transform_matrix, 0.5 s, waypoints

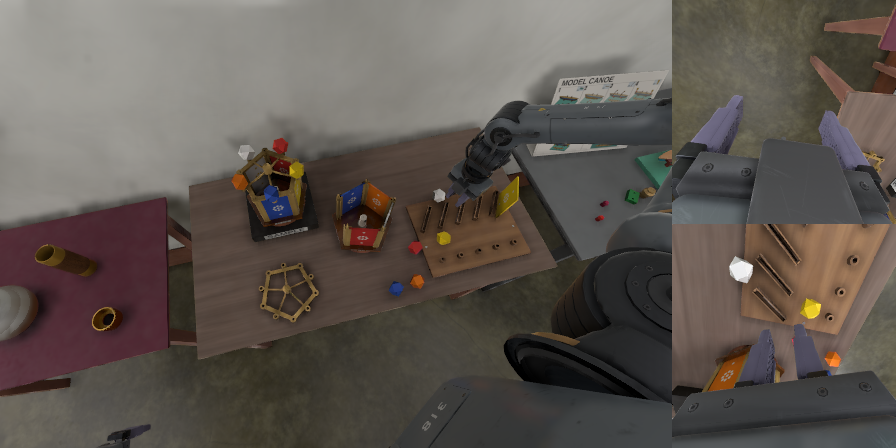R 262 -576 207, -1 0 -100, -99 12 1, 26. L 341 399 196, 1 0 -100, 82 -58 0, 94. Base. Camera 203 -41 956, 29 -28 -92, -69 -72 0
right matrix: -0.116 -0.993 -0.007 0.262 -0.993 0.116 -0.002 -0.576 0.003 0.007 -1.000 0.207; gripper: 0.026
left matrix: 0.577 0.817 0.006 0.341 0.817 -0.577 0.001 0.399 0.004 0.005 -1.000 0.196; gripper: 0.094
base: 0.000 0.000 0.000

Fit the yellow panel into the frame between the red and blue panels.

right matrix: 0.365 -0.931 -0.003 0.179 -0.931 -0.365 0.000 -0.742 -0.001 0.003 -1.000 0.195
left matrix: 0.577 0.817 0.006 0.341 0.817 -0.577 0.001 0.399 0.004 0.004 -1.000 0.196
